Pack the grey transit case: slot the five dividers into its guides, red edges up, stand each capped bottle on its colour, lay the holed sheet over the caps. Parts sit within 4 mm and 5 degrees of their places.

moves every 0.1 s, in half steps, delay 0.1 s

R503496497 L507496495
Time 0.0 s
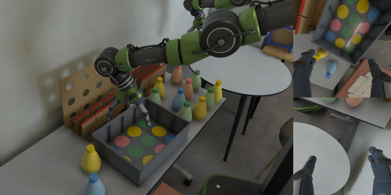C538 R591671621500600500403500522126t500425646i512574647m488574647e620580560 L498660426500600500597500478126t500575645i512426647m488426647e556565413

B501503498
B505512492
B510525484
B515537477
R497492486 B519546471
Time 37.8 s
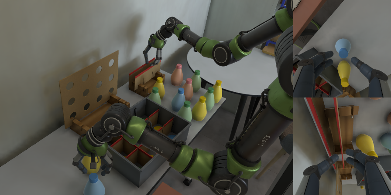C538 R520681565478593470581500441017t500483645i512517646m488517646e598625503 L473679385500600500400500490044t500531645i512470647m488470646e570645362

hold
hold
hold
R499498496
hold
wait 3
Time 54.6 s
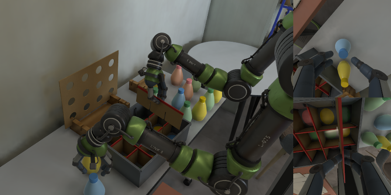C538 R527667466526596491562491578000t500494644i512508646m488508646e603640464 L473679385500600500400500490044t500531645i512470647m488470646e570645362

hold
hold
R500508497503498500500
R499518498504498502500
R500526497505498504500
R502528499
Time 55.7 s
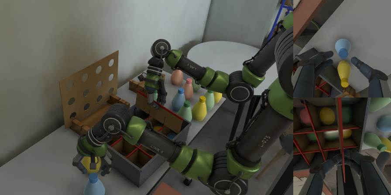C538 R527673465525597493561490579000t500494644i512508646m488508646e604641463 L473679385500600500400500490044t500531645i512470647m488470646e570645362

R496514505
R500520503
R501528502
R503524500
hold
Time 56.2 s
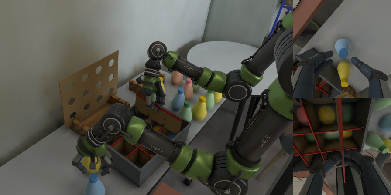C538 R526676465528595490560490579000t500494644i512508646m488508646e603640463 L473679385500600500400500490044t500531645i512470647m488470646e570645362

hold
hold
hold
R500514500
R501530502
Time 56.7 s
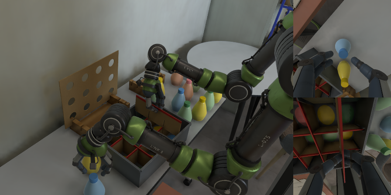C538 R526678465528595490561490579000t500494644i512508646m488508646e603641463 L473679385500600500400500490044t500531645i512470647m488470646e570645362

R501548502
R501558502
R500566500
R502570499
R503566500
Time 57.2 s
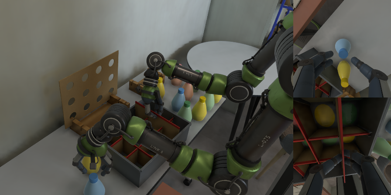C538 R526689465528595490560490579000t500494644i512508646m488508646e604641463 L473679385500600500400500490044t500531645i512470647m488470646e570645362

R503558500t500517491
R503544500
R503528500t500513494i500487494m500486494
R502516499t500505498i500495498m500495498
R502508499t500499500i500501500m500501500
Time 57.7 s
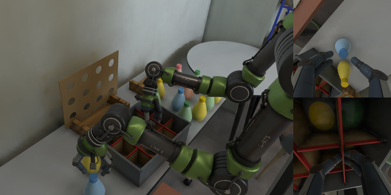C538 R526699465528595490560490579000t500494645i512508646m488508646e605641463 L473679385500600500400500490044t500531645i512470647m488470646e570645362

Rt500498500i500502500m500502500
Rt500497500i500503500m500503500
Rt500496500i500504500m500504500
Rt500491500i500507500m500507500
Ri500505500m500505500
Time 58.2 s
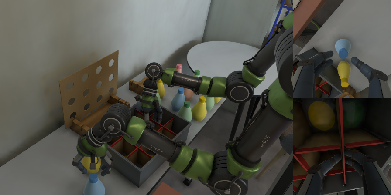C538 R526699465528595490560490579006t500489645i512512646m488512647e605641463 L473679385500600500400500490044t500531645i512470647m488470646e570645362

hold
R503494500 L502502499
R504478502501502502500m500501500 L501518502498498501500
R507454507 L501538502
R519426523502508503500 L501550502
